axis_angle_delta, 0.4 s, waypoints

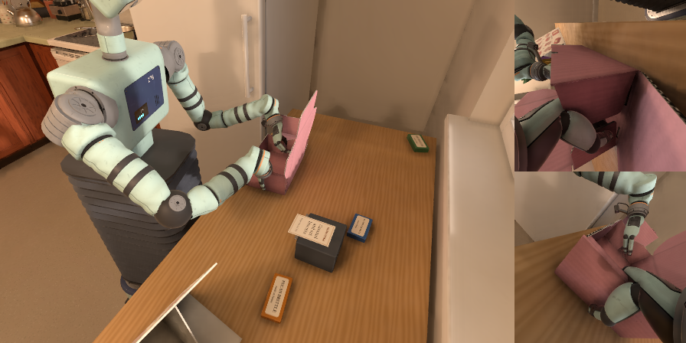R 449 46 795, 0 -4 -100, 18 98 -4, 8, tips 13 29 103, 17 46 103, 3 51 103. L 503 261 812, 71 4 -70, 5 99 10, 1, tips 14 -30 103, 18 -42 103, 4 -46 103. Base. Camera 621 -710 1497, -20 75 -63, 97 24 -2

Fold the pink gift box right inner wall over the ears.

right position: 0.0 0.0 -1.7; rotation: 0.82 0.56 0.16 0.4; gripper: 0.1; thumb: 0.2 0.9 -0.3; index: 0.0 0.1 0.0; middle: 0.0 0.1 0.1
left position: 0.1 0.1 -0.2; rotation: 0.18 0.87 0.45 0.1; gripper: 0.0; thumb: 0.1 -0.8 -0.2; index: 0.0 0.7 -0.3; middle: 0.0 0.3 0.0
base: 0.0 0.0 0.0
